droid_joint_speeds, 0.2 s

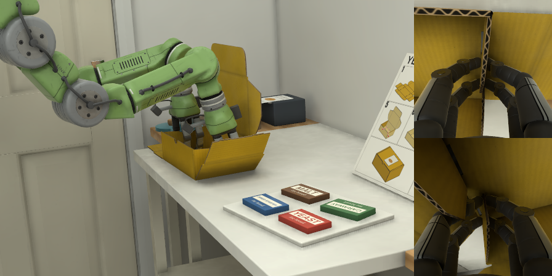R joints -15 10 15 78 143 107 83, 572 -82 23, 27 2 -96, 20 98 8, 0, tips 18 -6 146, 18 9 147, -18 8 147, -18 -7 146. L joints -9 3 28 72 138 121 61, 529 132 19, 9 0 -100, -7 100 -1, 0, tips 18 5 146, 18 -9 146, -18 -6 146, -18 8 146. Torso joints 795. Base. Camera 10 -1593 467, 30 92 -23, 94 -33 -7

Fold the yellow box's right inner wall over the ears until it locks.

[0.00, 0.00, 0.00, 0.00, 0.00, 0.00, 0.00, 0.98, 0.000, -0.015, 0.000, 0.000, 0.019, 0.005, 0.000, 0.014, 0.003, 0.000, -0.008, 0.000, 0.00, 0.00, 0.00, 0.00, 0.00, 0.00, 0.00, 1.00, 0.000, 0.000, 0.000, 0.000, 0.000, 0.000, 0.000, 0.000, 0.000, 0.000, 0.000, 0.000, 0.000, 0.000, 0.000, 0.00]
